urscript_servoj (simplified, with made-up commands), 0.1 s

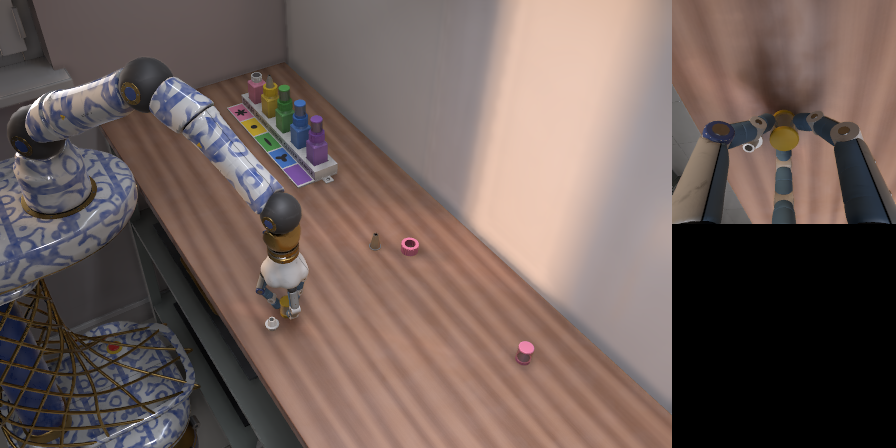R joints 50 53 -12 76 13 52 -27, 368 -473 28, 1 1 -100, 79 -62 0, 23, tips 0 -19 146, 17 10 147, -18 10 146. Torso joints 575. Base. Camera -30 -1300 1110, 38 62 -69, 85 -52 1
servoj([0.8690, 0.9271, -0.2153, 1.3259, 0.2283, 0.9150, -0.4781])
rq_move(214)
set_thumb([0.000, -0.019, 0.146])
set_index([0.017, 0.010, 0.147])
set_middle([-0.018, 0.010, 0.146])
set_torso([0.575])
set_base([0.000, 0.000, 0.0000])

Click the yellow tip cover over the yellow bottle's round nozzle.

rq_move(240)
set_thumb([0.000, -0.006, 0.140])
set_index([-0.001, -0.001, 0.137])
set_middle([-0.002, 0.001, 0.137])
set_base([0.000, 0.000, -0.0001])
